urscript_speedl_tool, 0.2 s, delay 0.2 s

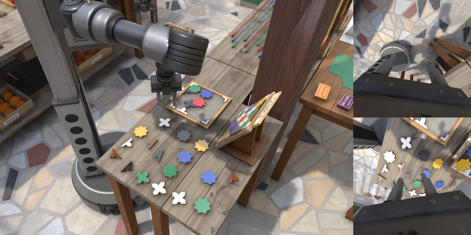R -39 836 823, 0 100 0, 100 0 9, 46. L -168 895 1510, 0 100 -1, 99 0 -11, 80. Base. Camera 1879, 0 75 66, 100 0 0

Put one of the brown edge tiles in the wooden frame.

speedl(in_tool([-0.042, -0.100, 0.210, -0.03, 0.00, 0.70]), a=5) # right
rq_move(149) # right
speedl(in_tool([0.000, 0.000, 0.000, 0.00, 0.00, 0.00]), a=5) # left
rq_move(70) # left
set_base([0.000, 0.000, 0.00])
